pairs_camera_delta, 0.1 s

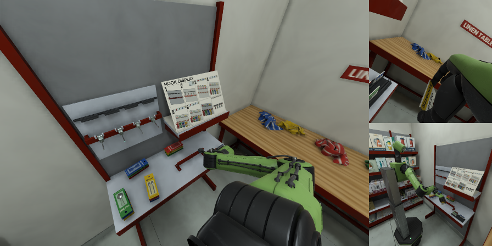R 242 200 738, 27 55 79, 75 -63 18, 36, tips 15 12 124, 15 81 125, 6 45 65, -10 42 58. Base. Head -44 38. Camera 832, 0 -79 -62

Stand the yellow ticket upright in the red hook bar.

position x=+0 y=+0 z=+0 grip=-15 thumb thumb_x=+0 thumb_y=+7 thumb_z=-1 index index_x=+1 index_y=-7 index_z=-1 middle middle_x=+0 middle_y=+0 middle_z=+0 ring ring_x=+0 ring_y=+0 ring_z=+0 | base forward=-6 left=+0 turn_left=+1.6 | head pan=+0.1 tilt=+0.0
